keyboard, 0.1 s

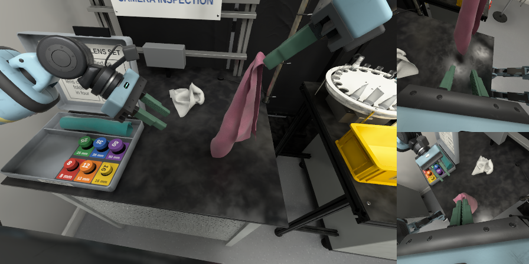R 124 129 266, -54 79 30, 52 3 86, 2. L -89 289 288, 71 70 -5, -7 1 -100, 36. Base. Head 8 50. Camera 457, 0 77 64, 100 0 0

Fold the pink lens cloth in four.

R> k1 e3 l1 x2 L> d1 l1
